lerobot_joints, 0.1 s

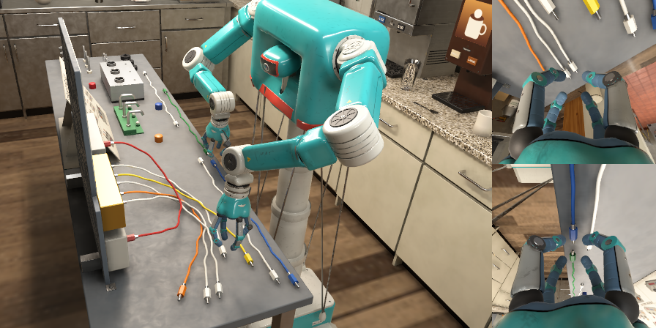R joints 39 32 -80 118 43 -102 136, 245 -166 74, -1 -24 -97, 71 -69 17, 37, tips 0 -25 123, 26 0 123, 0 25 123, -26 0 123. L joints 59 68 -90 113 56 -67 70, 400 360 131, 16 18 -97, -99 -2 -17, 37, tips 0 25 123, 25 0 123, 0 -25 123, -25 0 123. Torso joints 640. Base. Camera 743 1141 881, -37 -77 -52, -92 39 6
{"right_j1.pos": 39.0, "right_j2.pos": 32.4, "right_j3.pos": -80.0, "right_j4.pos": 117.6, "right_j5.pos": 43.0, "right_j6.pos": -102.1, "right_j7.pos": 136.1, "right_grip.pos": 30, "right_thumb_x.pos": 0.0, "right_thumb_y.pos": -25.3, "right_thumb_z.pos": 123.5, "right_index_x.pos": 25.6, "right_index_y.pos": 0.0, "right_index_z.pos": 123.2, "right_middle_x.pos": 0.0, "right_middle_y.pos": 25.4, "right_middle_z.pos": 123.2, "right_ring_x.pos": -25.6, "right_ring_y.pos": 0.0, "right_ring_z.pos": 123.0, "left_j1.pos": 59.2, "left_j2.pos": 68.3, "left_j3.pos": -89.6, "left_j4.pos": 113.0, "left_j5.pos": 56.4, "left_j6.pos": -66.5, "left_j7.pos": 70.3, "left_grip.pos": 30, "left_thumb_x.pos": 0.0, "left_thumb_y.pos": 25.1, "left_thumb_z.pos": 123.1, "left_index_x.pos": 25.4, "left_index_y.pos": 0.0, "left_index_z.pos": 123.3, "left_middle_x.pos": 0.0, "left_middle_y.pos": -25.5, "left_middle_z.pos": 123.1, "left_ring_x.pos": -25.4, "left_ring_y.pos": 0.0, "left_ring_z.pos": 123.2, "t1.pos": 639.9, "forward.pos": 0.0, "left.pos": 0.0, "turn_left.pos": 0.0}

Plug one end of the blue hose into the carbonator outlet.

{"right_j1.pos": 38.3, "right_j2.pos": 33.7, "right_j3.pos": -79.8, "right_j4.pos": 118.2, "right_j5.pos": 42.3, "right_j6.pos": -100.0, "right_j7.pos": 135.4, "right_grip.pos": 24, "right_thumb_x.pos": 0.0, "right_thumb_y.pos": -19.3, "right_thumb_z.pos": 123.5, "right_index_x.pos": 20.6, "right_index_y.pos": 0.0, "right_index_z.pos": 123.2, "right_middle_x.pos": 0.0, "right_middle_y.pos": 20.4, "right_middle_z.pos": 123.2, "right_ring_x.pos": -20.6, "right_ring_y.pos": 0.0, "right_ring_z.pos": 123.0, "left_j1.pos": 59.3, "left_j2.pos": 68.3, "left_j3.pos": -89.6, "left_j4.pos": 113.0, "left_j5.pos": 56.4, "left_j6.pos": -66.6, "left_j7.pos": 70.4, "left_grip.pos": 30, "left_thumb_x.pos": 0.0, "left_thumb_y.pos": 25.3, "left_thumb_z.pos": 123.8, "left_index_x.pos": 25.3, "left_index_y.pos": 0.0, "left_index_z.pos": 123.4, "left_middle_x.pos": 0.0, "left_middle_y.pos": -25.3, "left_middle_z.pos": 123.9, "left_ring_x.pos": -26.0, "left_ring_y.pos": 0.0, "left_ring_z.pos": 123.7, "t1.pos": 639.9, "forward.pos": 0.0, "left.pos": 0.0, "turn_left.pos": 0.0}
